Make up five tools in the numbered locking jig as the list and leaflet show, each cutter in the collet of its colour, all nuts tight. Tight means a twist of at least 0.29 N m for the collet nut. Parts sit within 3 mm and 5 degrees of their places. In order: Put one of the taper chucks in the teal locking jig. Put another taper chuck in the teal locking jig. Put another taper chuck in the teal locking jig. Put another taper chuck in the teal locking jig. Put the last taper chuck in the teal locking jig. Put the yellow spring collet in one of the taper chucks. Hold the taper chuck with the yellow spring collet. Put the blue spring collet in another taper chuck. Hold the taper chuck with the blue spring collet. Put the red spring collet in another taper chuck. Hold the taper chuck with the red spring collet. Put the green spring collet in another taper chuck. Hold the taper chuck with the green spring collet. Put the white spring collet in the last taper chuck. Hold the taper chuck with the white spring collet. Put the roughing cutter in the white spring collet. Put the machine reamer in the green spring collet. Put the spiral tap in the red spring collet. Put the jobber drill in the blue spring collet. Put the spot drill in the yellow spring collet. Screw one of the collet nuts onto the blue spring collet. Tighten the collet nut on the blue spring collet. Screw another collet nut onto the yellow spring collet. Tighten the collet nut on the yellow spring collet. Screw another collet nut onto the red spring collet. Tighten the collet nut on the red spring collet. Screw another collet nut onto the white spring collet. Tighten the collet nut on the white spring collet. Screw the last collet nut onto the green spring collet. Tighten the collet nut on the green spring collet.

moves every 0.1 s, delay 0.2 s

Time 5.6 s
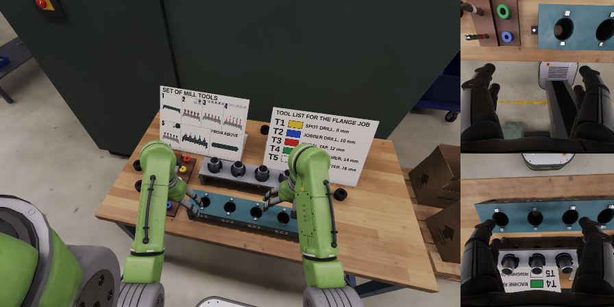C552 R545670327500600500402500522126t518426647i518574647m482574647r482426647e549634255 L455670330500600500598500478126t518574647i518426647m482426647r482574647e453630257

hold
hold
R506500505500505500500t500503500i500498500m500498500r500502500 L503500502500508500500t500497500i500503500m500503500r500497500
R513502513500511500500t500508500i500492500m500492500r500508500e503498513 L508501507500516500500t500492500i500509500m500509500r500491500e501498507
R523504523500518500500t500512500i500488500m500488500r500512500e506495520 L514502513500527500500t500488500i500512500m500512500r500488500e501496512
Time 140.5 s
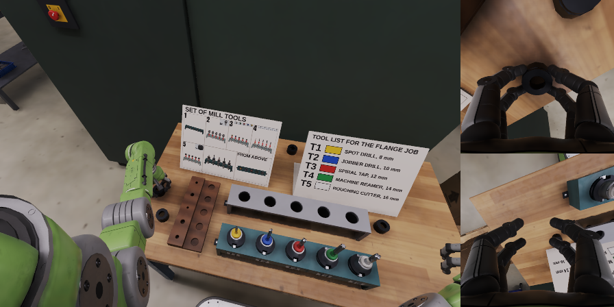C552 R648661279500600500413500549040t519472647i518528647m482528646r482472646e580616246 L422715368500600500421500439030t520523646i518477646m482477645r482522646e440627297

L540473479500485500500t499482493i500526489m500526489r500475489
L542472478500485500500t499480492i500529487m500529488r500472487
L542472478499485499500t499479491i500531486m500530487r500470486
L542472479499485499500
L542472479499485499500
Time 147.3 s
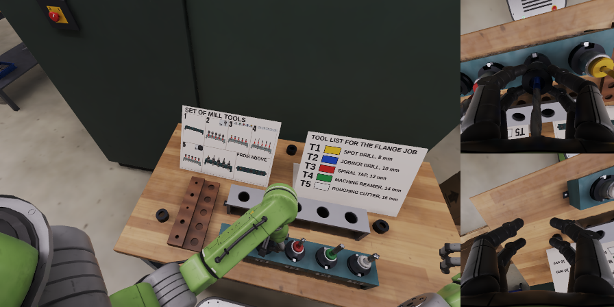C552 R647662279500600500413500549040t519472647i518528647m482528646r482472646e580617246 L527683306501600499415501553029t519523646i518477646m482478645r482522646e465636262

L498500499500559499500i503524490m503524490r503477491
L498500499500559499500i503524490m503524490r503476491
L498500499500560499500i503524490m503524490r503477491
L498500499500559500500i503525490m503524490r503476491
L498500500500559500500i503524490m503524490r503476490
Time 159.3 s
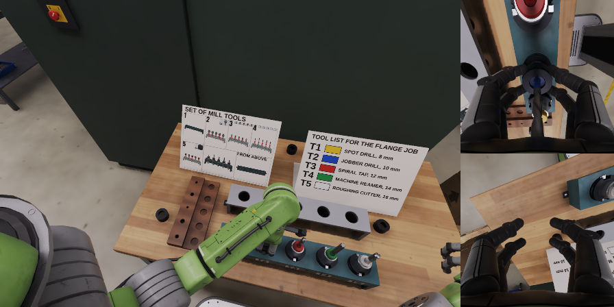C552 R648661279500600500413500549040t519472647i518528647m482528646r482472646e580616246 L527682306500600500459500409030t519523646i518477646m482477645r482523646e464622261

L499500499500557499500
L499500499500557500500
L499499499500557500500t499483493i500525490m500524490r500475490
L499500499500556500500
L499500499500557500500
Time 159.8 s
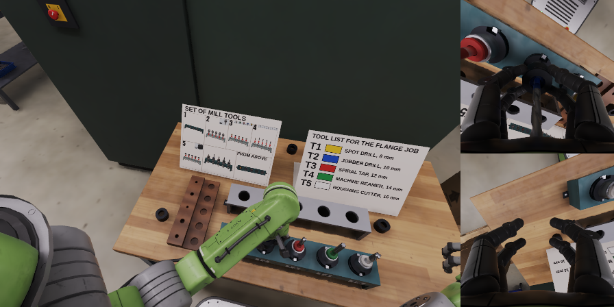C552 R648660279500600500413500549040t519472647i518528647m482528646r482472646e580615246 L527681306500600500401500485030t519523646i518477646m482477645r482523646e464626261

L499499499501557499500
L499499499500557499500
L499500499500557500500
L499500499500557500500t499482493i501526489m501525490
L499499499501557499500
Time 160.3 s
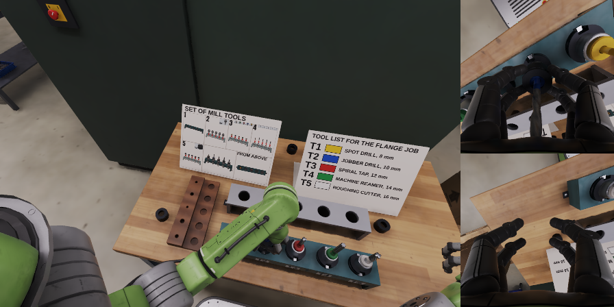C552 R648660279500600500413500549040t519472647i518528647m482528646r482472646e580615246 L527681306501600499435501576030t519523646i518477646m482477645r482523646e464629262

L499499499500556499500
L499500499500556500500
L499499500500556500500
L499499499500557499500
L499500499500557499500i501525490r501475490
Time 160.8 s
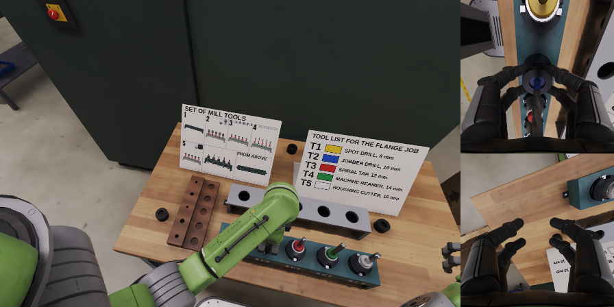C552 R648660279500600500413500549040t519472647i518528647m482528646r482472646e580615246 L527681306500600499519501598030t519523646i518477646m482477645r482523645e465633262

L499500499501557499500t500491497i500513496m500512496r500488496
L499499499501557500500t500501500i500500501m500500501r500500501
L499499500500543500500i500499500m500499500r500501500
L499500500500521500500t500502500i500499500m500499500r500501500
Li500499499m500498499r500501499
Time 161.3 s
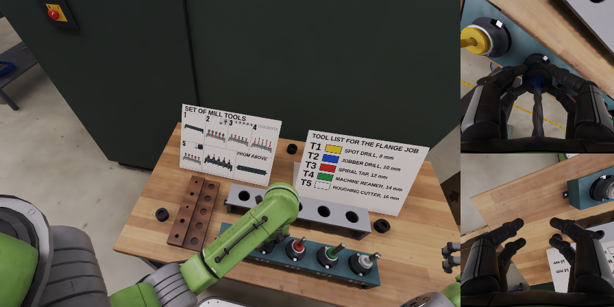C552 R648660279500600500413500549040t519472647i518528647m482528646r482472646e580615246 L527681306500600500593500537031t519524646i518476646m482476646r482524646e465636262

L498500499t500503500i500498500m500498500r500503500
Lt500506500i500494500m500494500r500506500
L499499499500494500500i500494500r500506500
L499499499500474500500
L499500499500454500500t499502501m500498501r500502501
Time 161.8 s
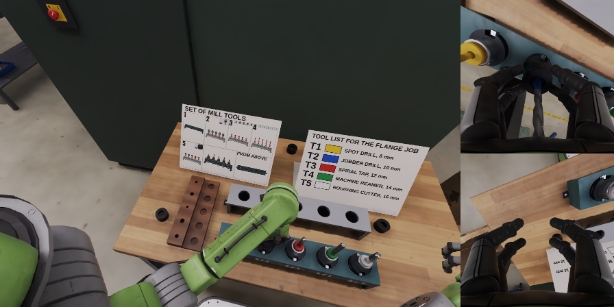C552 R648660279500600500413500549040t519472647i518528647m482528646r482472646e580615246 L527681306500600500598500520042t519529646i518471646m482471646r482529646e465636262

L499499499500444500500
L499499499500444500500
L499499500500443500500
L498500500500443500500
L498500499500443500500
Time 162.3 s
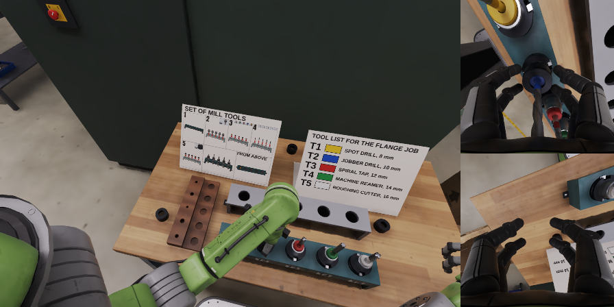C552 R648660279500600500413500549040t519472647i518528647m482528646r482472646e580615246 L527681306500600500552500585048t518532647i518468646m482468647r482532647e465633262

L499499499500444500500
L499499499500444500500
L499499500500443500500
L499500499500443500500e500495500
L499499499500444500500
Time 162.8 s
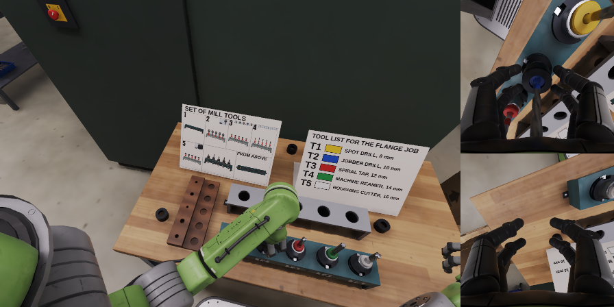C552 R648660279500600500413500549040t519472647i518528647m482528646r482472646e580615246 L527681306500600500455500590048t518532647i518468646m482468647r482532647e464629262

L499499499500444500500
L499499499499444500500
L499499500500443500500
L498500500500443500500
L499500499500443500500
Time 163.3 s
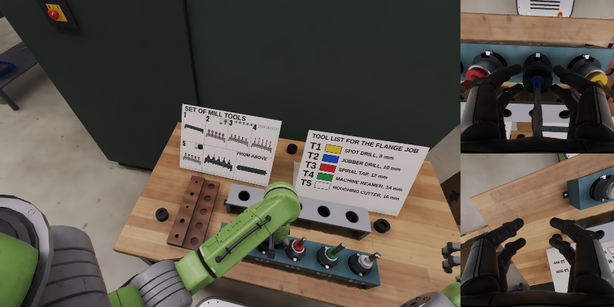C552 R648660279500600500413500549040t519472647i518528647m482528646r482472646e580615246 L527681306500600499401500511048t518532647i518468646m482468647r482532647e464625262

L499500499500443500500
L499499499500444500500e500495500
L498499499500444500500
L498499499500443500500
L499499499500443500500
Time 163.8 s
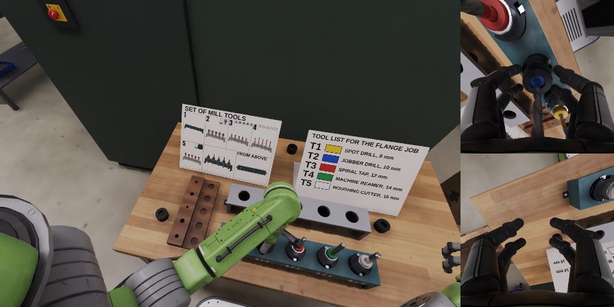C552 R648660279500600500413500549040t519472647i518528647m482528646r482472646e580614246 L527681306500600499437500422048t518532647i518468646m482468647r482532647e464621262

L499499499500444500500e500497500
L499500499500443500500t500495500i500503501m500504500r500496500
L499500500500443500500t500490500i500509501m500510500r500490500
L499499500500450500500t500497499i500503500m500504499r500496499
L499499499500470500500t500492498i500512497m500513497r500487497
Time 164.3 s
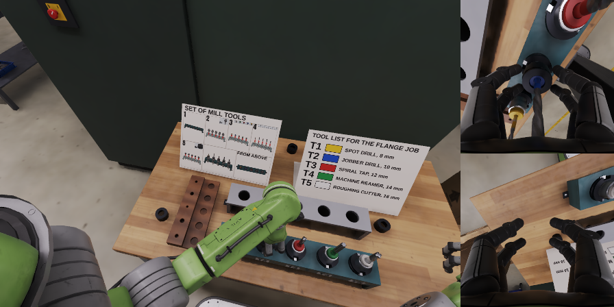C552 R648659279500600500413500549040t519472647i518528647m482528646r482472646e580614246 L527680306500600499532499405045t518530647i518469647m482470647r482530647e464618261

Lt500485495i500521493m500521493r500478493
Lt500479492i500529488m500529488r500470488
Lt500484494i500522492m500523491r500477491
L499499500500507500500t500488496i500518494m500519493r500481493
L499499500500527500500
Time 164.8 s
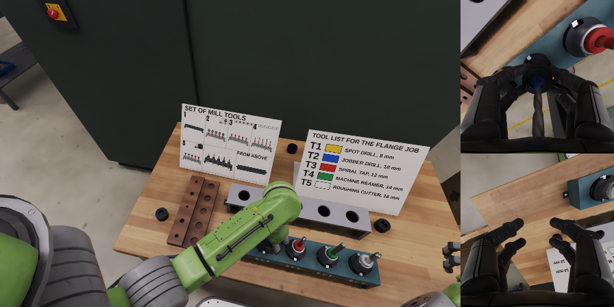C552 R648659279500600500413500549040t519472647i518528647m482528646r482472646e580614246 L527680306500600499564499423030t518523646i518477645m482477646r482523646e464616261

L499499500501547499500t500487496i500519494m500520493r500480493
L499499499501557499500t500485495i500522492m500523492r500477491
L499499499500559500500t500483494i500525491m500525490r500474490
L499499500500559500500t499482493i500527489m500527489r500472488
L499499500500559499500
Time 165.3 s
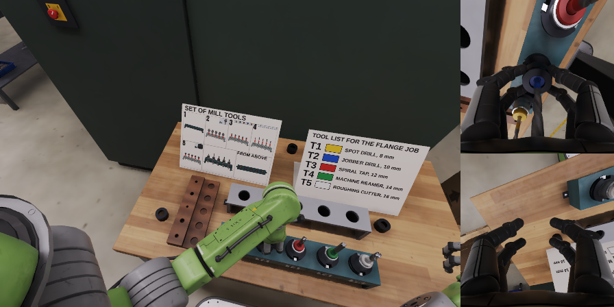C552 R648659279500600500413500549040t519472647i518528647m482528646r482472646e580614247 L527680306501600500504500400030t519523646i518476646m482477646r482523646e464618261

L499499499500558499500
L499499499500558500500i500526490r500473489
L499499499501559500500
L499499499500559499500
L499499499500558499500
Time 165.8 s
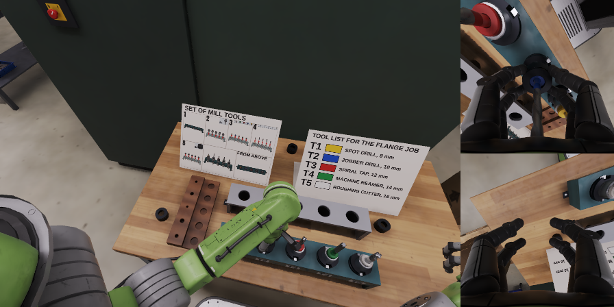C552 R648659279500600500413500549040t519472647i518528647m482528646r482472646e580614246 L527681306500600499416500445030t519523646i518477646m482477646r482523646e464621261

L499499499500558500500
L499499499501559500500
L499499499500559499500
L499499499500558499500
L499499499500559500500
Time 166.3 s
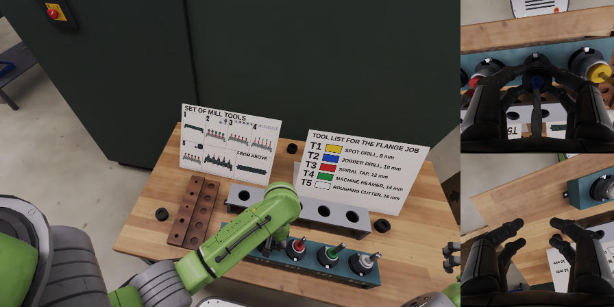C552 R648659279500600500413500549040t519472647i518528647m482528646r482472646e580614246 L527681306500600500410500544030t519523646i518477646m482477646r482523646e464625261

L499499499500559500500
L499499499500559499500
L498499499500558499500
L498499499500558499500
L499499500501559500500t500485495i501523492m501523491r501476491
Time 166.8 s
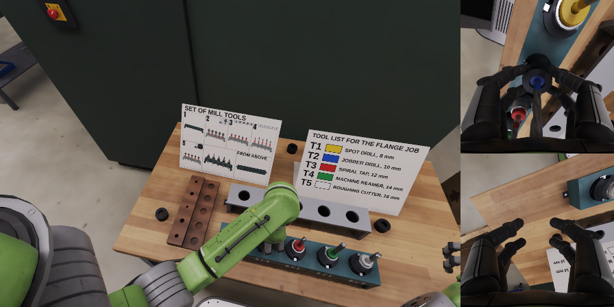C552 R648659279500600500413500549040t519472647i518528647m482528646r482472646e580614246 L527681305500600499493501600030t519523646i518477646m482477646r482523646e464629262

L498499500501559500500t500483493i501525490m501526489r501473489
L498499500500558499500i501526489
L498499500500556500500
L498499500500549500500i501527489m501525490r501473489
L499499501500537500500
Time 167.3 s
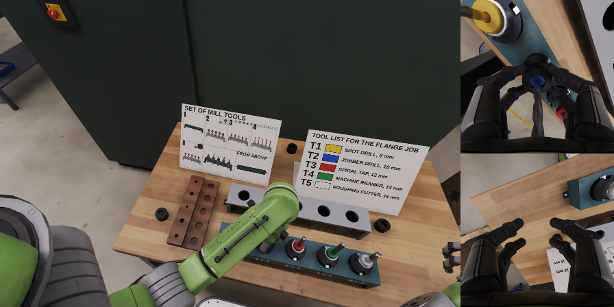C552 R648659279500600500413500549040t519472647i518528647m482528646r482472646e580614247 L527681306501600499581500558030t520522645i518476646m482479645r482523646e465632262

L499499501500521499500t497485495i501525491m501522491r501474490
Lt496486495i501524491m501522491r501475490
Lt496487495i501524491m501521491r501476490
Lt496488495i501522492m501520492r501477491
L499500500500500500500i502522492m502520492r502477491
